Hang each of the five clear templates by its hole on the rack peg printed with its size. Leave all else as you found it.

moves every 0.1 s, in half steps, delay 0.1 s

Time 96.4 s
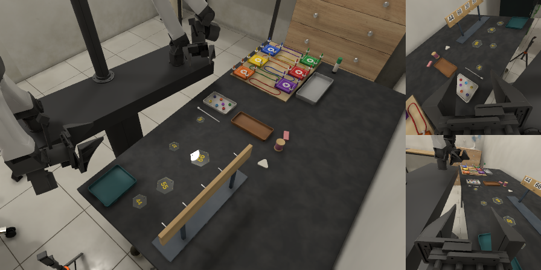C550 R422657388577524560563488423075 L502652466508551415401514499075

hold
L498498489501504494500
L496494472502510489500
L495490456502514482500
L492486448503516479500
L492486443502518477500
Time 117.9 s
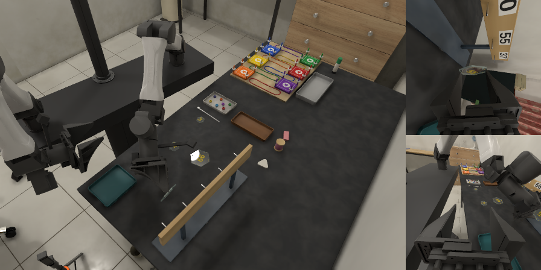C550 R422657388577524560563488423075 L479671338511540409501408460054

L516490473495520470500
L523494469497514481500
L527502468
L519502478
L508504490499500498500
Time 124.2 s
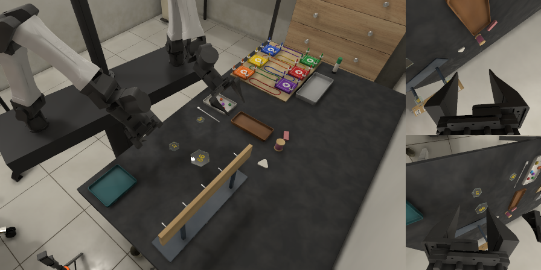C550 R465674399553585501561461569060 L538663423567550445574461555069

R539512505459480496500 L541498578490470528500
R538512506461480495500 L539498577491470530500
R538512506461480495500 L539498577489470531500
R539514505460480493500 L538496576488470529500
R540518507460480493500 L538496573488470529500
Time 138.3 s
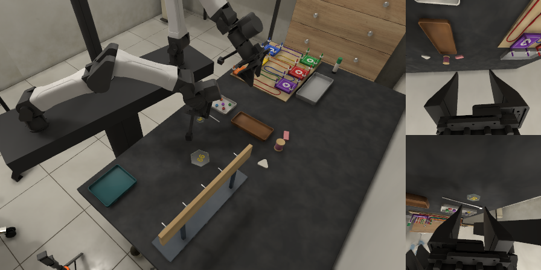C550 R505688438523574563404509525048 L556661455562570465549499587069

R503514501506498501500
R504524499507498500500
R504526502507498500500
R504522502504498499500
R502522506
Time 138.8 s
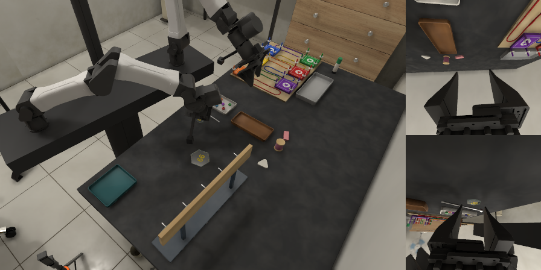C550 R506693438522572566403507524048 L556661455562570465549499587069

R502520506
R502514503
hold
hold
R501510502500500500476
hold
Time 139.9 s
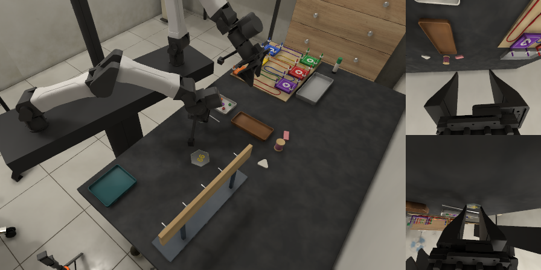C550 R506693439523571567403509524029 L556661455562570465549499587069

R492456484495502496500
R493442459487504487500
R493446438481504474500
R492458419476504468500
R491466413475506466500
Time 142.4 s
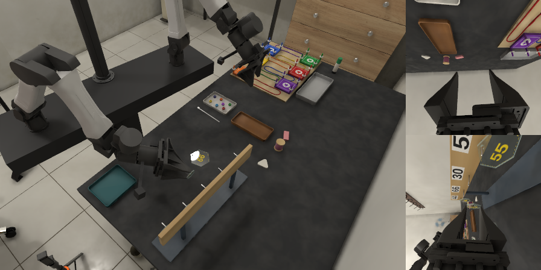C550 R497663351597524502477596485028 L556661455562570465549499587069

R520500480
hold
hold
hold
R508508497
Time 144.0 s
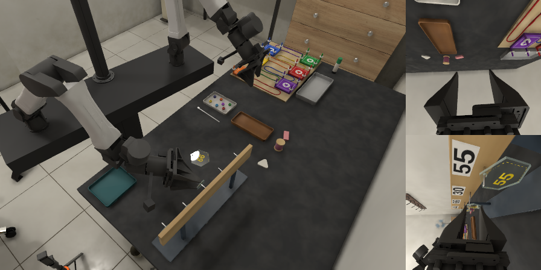C550 R503663345597522502478596485028 L556661455562570465549499587069

R514506488
R514508488
R512506492
hold
hold
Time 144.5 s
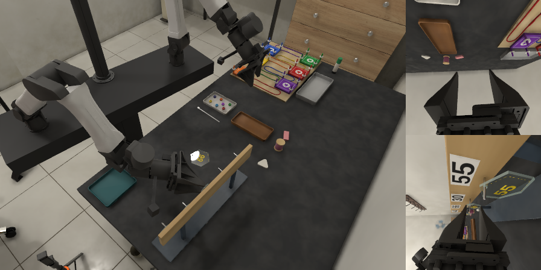C550 R506664343597522502478596485028 L556661455562570465549499587069

hold
R500506500500498500515
hold
hold
R501500502
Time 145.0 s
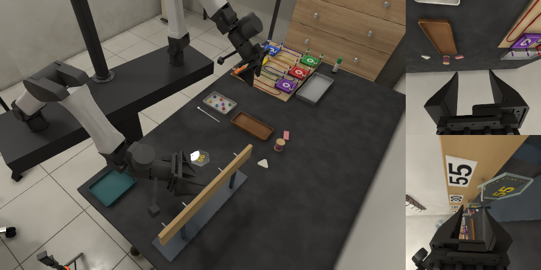C550 R506664342597522502478596485043 L556661455562570465549499587069

hold
hold
hold
R479496519
R462494537501500502500
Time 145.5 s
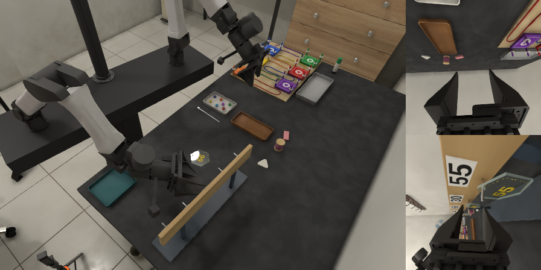C550 R504665345597523502478596485043 L556661455562570465549499587069

R461498550508504509500
R476502554518510517505
R488510551527514523500
R496518545529514526504 L498502501
R502522544530514528500
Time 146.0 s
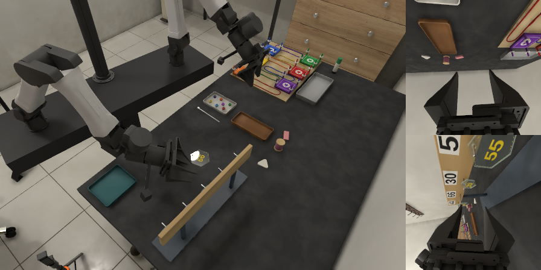C550 R500666355593536500464593501052 L556661455562570465549499587069

R506520542531514530503
R506516539531516530500
R509516539533516529503
R509516539530516528500
R509516539530514528503
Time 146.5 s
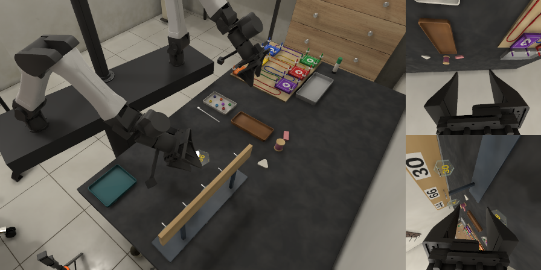C550 R502671366582558502444577532061 L556661455562570465549499587069

R506520539530514528500
R505522540531516530503
R505522540531516530500
R507522541532516531503
R506522542531514530500
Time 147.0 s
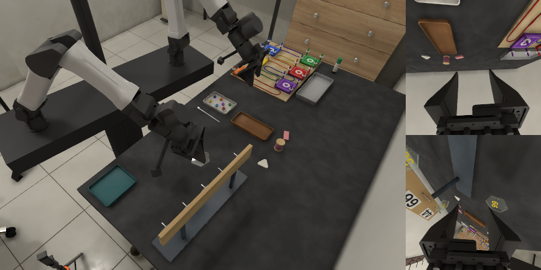C550 R504675374568572510435554553067 L556661455562570465549499587069

R505522544531514530505
R506522546531516530500
R508524545533516529500
R505528544534514530500
R504536543531512530500
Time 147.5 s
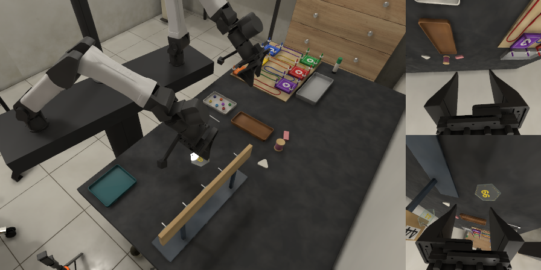C550 R506680384553582523434523571072 L556661455562570465549499587069

R502546532524510522500
R500554519514508515500
R500540512508504509500
R499520506
hold
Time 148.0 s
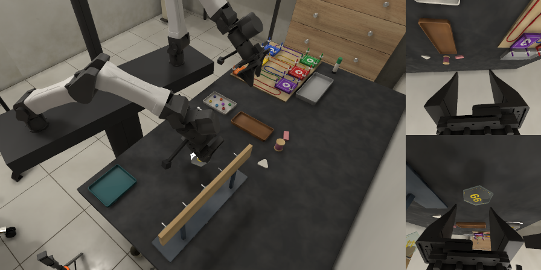C550 R507688388545584529436508576072 L556661455562570465549499587069

hold
R491514508
R487526513504498502500
R488528510
R497520507
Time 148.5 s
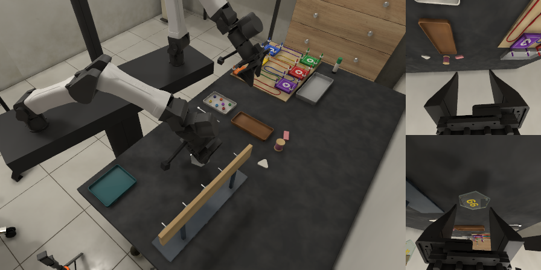C550 R505693390543585531435505576072 L556661455562570465549499587069

R501518504
R501518502
R501514502
R501510504
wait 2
R499508503502500499487
hold
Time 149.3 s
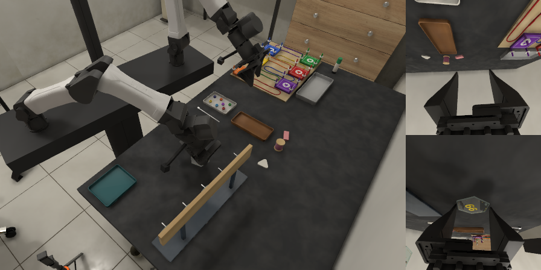C550 R505694390544584530436506576068 L556661455562570465549499587069

hold
hold
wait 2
R498480501503502501490
R497452499505508497500
R501436497512516490500
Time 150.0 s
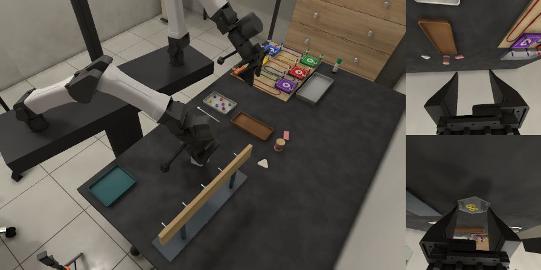C550 R504691389545584531437506578065 L556661455562570465549499587069

R504440495517524482500
R506454491519530478500
R505462490521532477500
R505468490521532477500
R503470491521532477500
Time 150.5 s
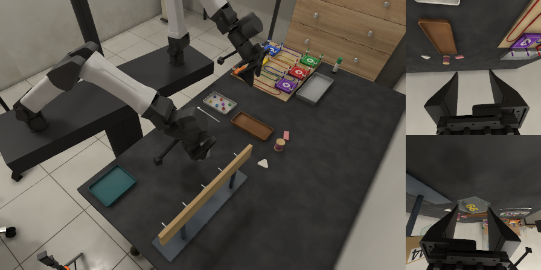C550 R505681387566569528460502592064 L556661455562570465549499587069

R503470491521532477500
R503472491521530477500
R502472489521530477500
R503472486521532477500
R503472486519532478500
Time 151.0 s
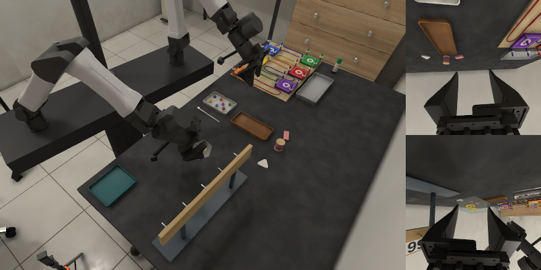C550 R505676385582554520481492598064 L556661455562570465549499587069

R503472486519532478500
R503472486519534478500
R502474484521534477500
R501476483520534475500
R502476484520532475500
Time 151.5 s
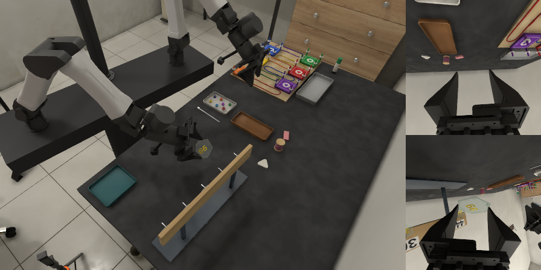C550 R505671382593537504505477597064 L556661455562570465549499587069

R502476482520532475500
R503478483518532476500
R502480484519532478500
R500484486521532477500
R500488486521532477500
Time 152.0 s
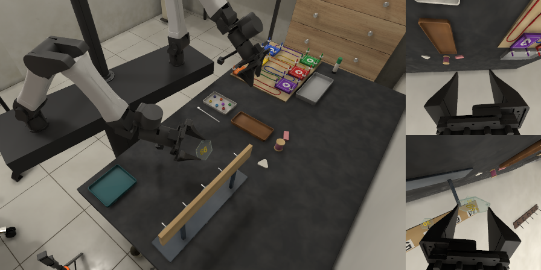C550 R506667378596520482525458587064 L556661455562570465549499587069

R500490486521532477500
R497490485521534477500
R497492485519534478500
R497494485519532478500
R497494485519532478500
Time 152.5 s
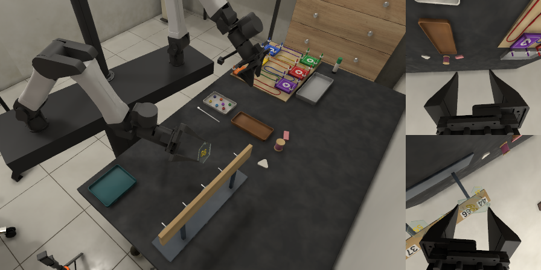C550 R505666374591508459538440571064 L556661455562570465549499587069

R497494485520532475500
R497496485520532475500
R497498485521532477500
R497496485519532478500
R497498485520532475500
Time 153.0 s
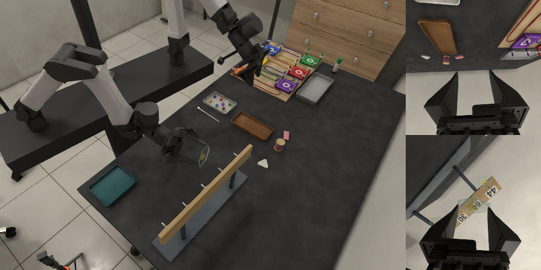C550 R504666371579503439542425551064 L556661455562570465549499587069

R496500486520532475500
R495500484520532475500
R495500484518534476500
R496500486518534476500
R496502486521532477500
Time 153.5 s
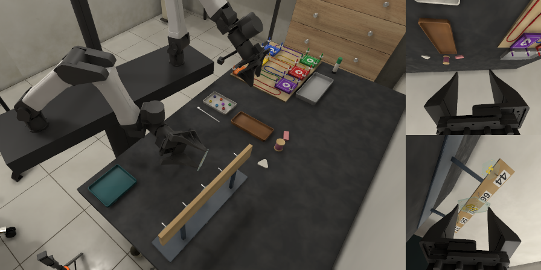C550 R503666368561500421538412528064 L556661455562570465549499587069

R496504486521532477500
R496508486519532478500
R495508484519532478500
R496508486519532478500
R501508483518530481500
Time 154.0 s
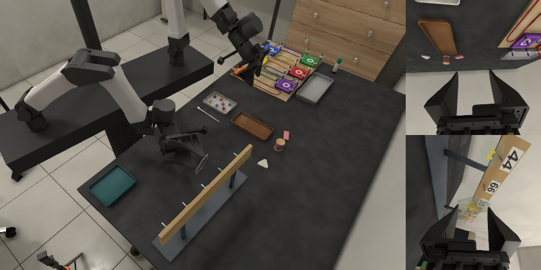C550 R502668365539506408525403505064 L556661455562570465549499587069

R510508479515526486500
R520506475508516490500
R525506472
R517504479
hold
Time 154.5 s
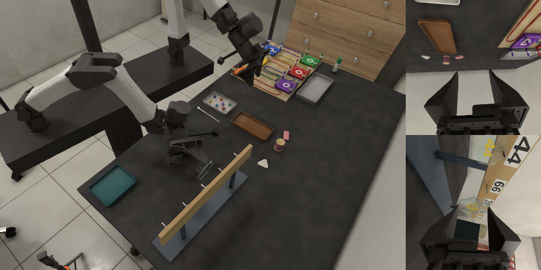C550 R506669359529509405517402496064 L556661455562570465549499587069

hold
R502504499
hold
R503504501
R511504498
R518506495
R520506494
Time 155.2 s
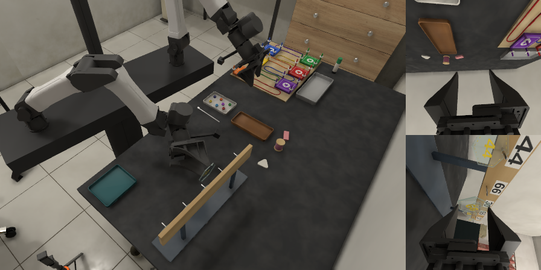C550 R508669358528509405517402496064 L556661455562570465549499587069

R519506492
R513506494
hold
hold
hold
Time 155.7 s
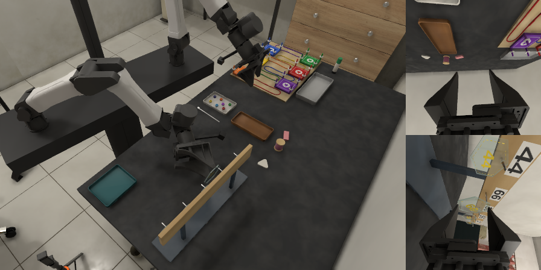C550 R511669357528509405517402496064 L556661455562570465549499587069

R502504496
R505506492
R509506492
R511506491
R514506488
R515506486
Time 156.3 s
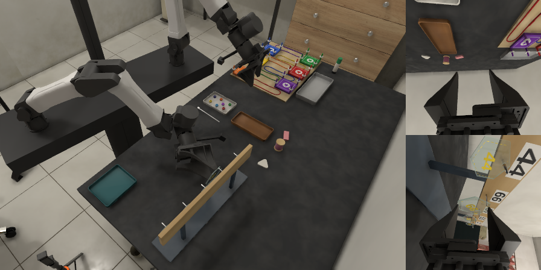C550 R512670356528509405517402496064 L556661455562570465549499587069

R511506491
hold
R502504499
hold
R500504500501500502510
hold
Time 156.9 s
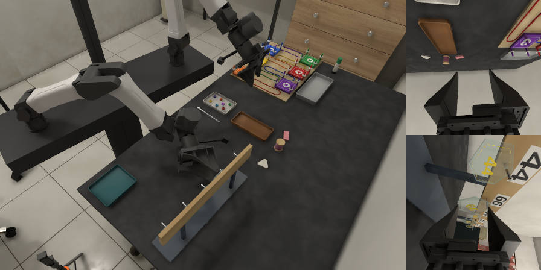C550 R514670354528509405517402496064 L556661455562570465549499587069

hold
hold
R499502503
R488498515
R473496527
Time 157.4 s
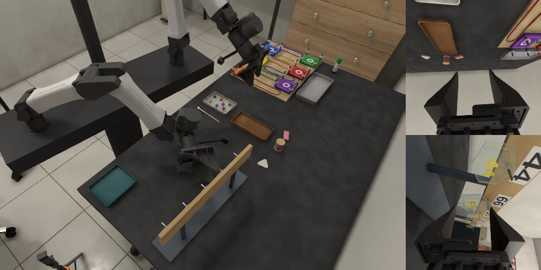C550 R514670355528510405518402495074 L556661455562570465549499587069

R461490535
R455486541
R449480546
R443476549
R447474544
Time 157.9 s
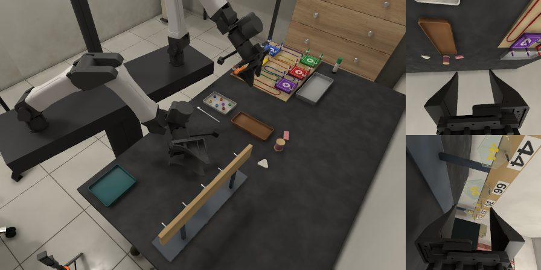C550 R504669364528510405519402495074 L556661455562570465549499587069

R455476534
R474480522
hold
R498488501
hold
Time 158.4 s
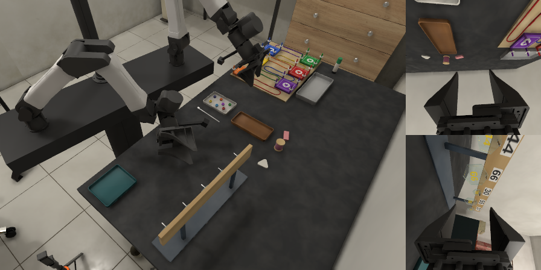C550 R496667370528510405520402495074 L556661455562570465549499587069

hold
hold
hold
hold
hold
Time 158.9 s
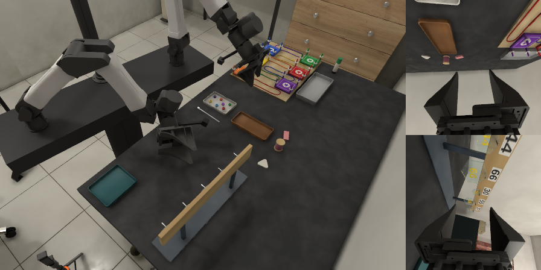C550 R497666370529510405519402495074 L556661455562570465549499587069

hold
hold
hold
hold
hold
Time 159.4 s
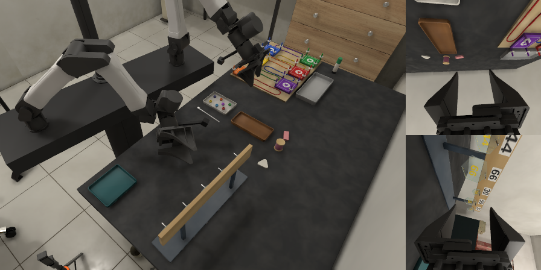C550 R496666370529510405519402495074 L556661455562570465549499587069

hold
hold
hold
hold
hold
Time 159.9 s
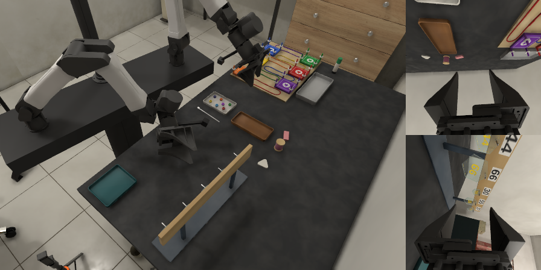C550 R496666370529510405519402495074 L556661455562570465549499587069

hold
hold
hold
hold
hold
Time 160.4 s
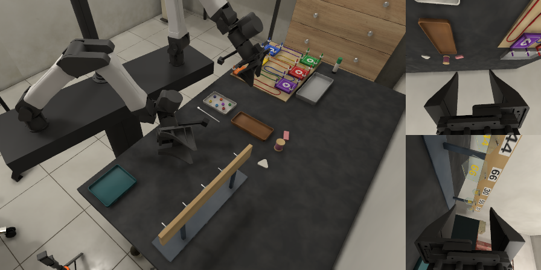C550 R496666370529510405519402495074 L556661455562570465549499587069

hold
hold
hold
hold
hold
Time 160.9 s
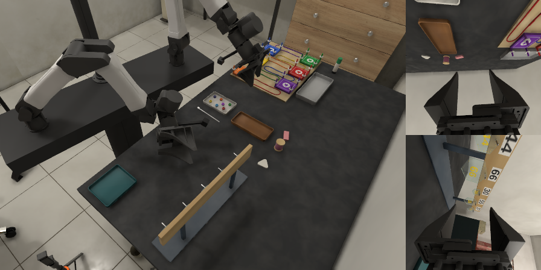C550 R496666370529510405519402495074 L556661455562570465549499587069

hold
hold
hold
hold
hold
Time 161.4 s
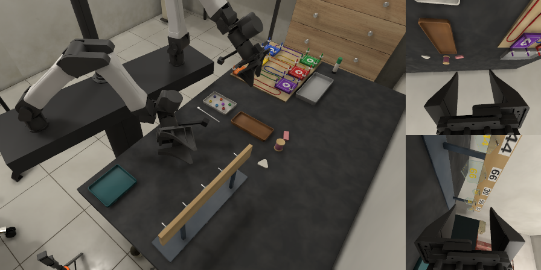C550 R496666370529510405519402495074 L556661455562570465549499587069

hold
hold
hold
hold
hold
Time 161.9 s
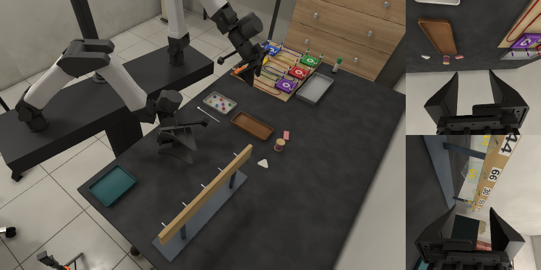C550 R496666370529510405519402495074 L556661455562570465549499587069

hold
hold
hold
hold
hold
